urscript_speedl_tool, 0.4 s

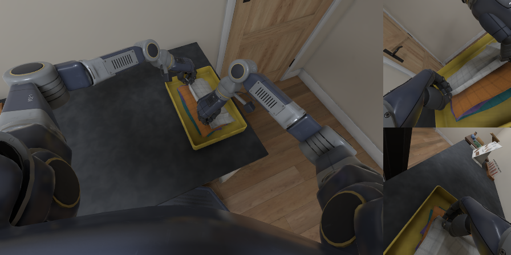R 69 603 320, 8 100 3, -92 8 -39, 0, tips 16 42 123, 21 56 125, 4 51 126, -13 48 121, -27 51 109. L -16 590 503, 10 99 4, -91 11 -39, 0, tips 16 -44 122, 22 -58 125, 4 -59 125, -12 -54 121, -28 -56 110. Base. Head 6 64. Camera 653, 0 90 43, 100 0 0

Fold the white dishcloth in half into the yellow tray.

speedl(in_tool([-0.001, 0.012, 0.027, 0.05, -0.01, 0.01]), a=5) # right
rq_move(255) # right
set_thumb([0.000, 0.000, 0.000]) # right
set_index([0.000, 0.000, 0.000]) # right
set_middle([0.000, 0.000, 0.000]) # right
set_ring([0.000, 0.000, 0.000]) # right
set_little([0.000, 0.000, 0.000]) # right
speedl(in_tool([-0.001, 0.035, 0.025, 0.13, 0.00, 0.00]), a=5) # left
rq_move(255) # left
set_thumb([0.000, 0.000, 0.000]) # left
set_index([0.000, 0.000, 0.000]) # left
set_middle([0.000, 0.000, 0.000]) # left
set_ring([0.000, 0.000, 0.000]) # left
set_little([0.000, 0.000, 0.000]) # left
set_base([0.000, 0.000, 0.000])
set_head([0.00, 0.00])
